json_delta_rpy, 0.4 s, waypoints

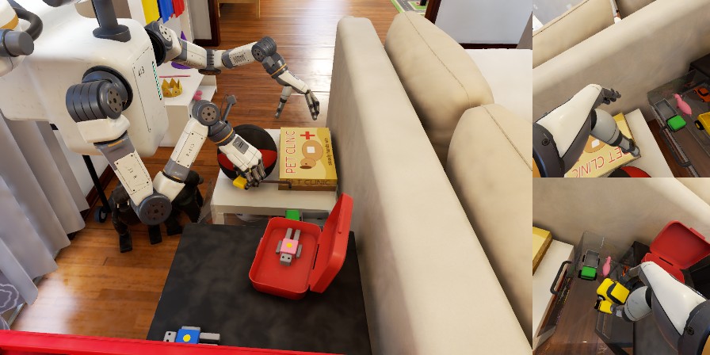R 340 -39 759, -6 17 -98, 95 -30 -11, 33, tips 15 22 124, 21 71 126, 4 69 125, -12 69 122, -28 66 109. L 470 194 817, 0 -26 -97, -100 0 0, 96, tips 15 12 123, 21 -106 124, 4 -106 125, -13 -107 122, -28 -104 102. Camera 459 -806 1387, -7 77 -64, 100 8 -1

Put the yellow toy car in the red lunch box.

{"right": {"position": {"x": 31.2, "y": -80.3, "z": 9.7}, "rotation": {"roll": -0.2, "pitch": -0.2, "yaw": 24.8}, "grip": 0.19, "thumb": {"thumb_x": -0.3, "thumb_y": 15.1, "thumb_z": -3.4}, "index": {"index_x": -0.8, "index_y": -9.7, "index_z": -2.1}, "middle": {"middle_x": 0.2, "middle_y": -4.3, "middle_z": -1.2}, "ring": {"ring_x": -0.3, "ring_y": -3.7, "ring_z": -1.0}, "little": {"little_x": 0.2, "little_y": 0.7, "little_z": 0.0}}, "left": {"position": {"x": 0.0, "y": 0.1, "z": 0.4}, "thumb": {"thumb_x": 0.0, "thumb_y": -0.1, "thumb_z": 0.0}, "index": {"index_x": 0.0, "index_y": 0.1, "index_z": 0.0}, "middle": {"middle_x": 0.0, "middle_y": 0.1, "middle_z": 0.0}}}
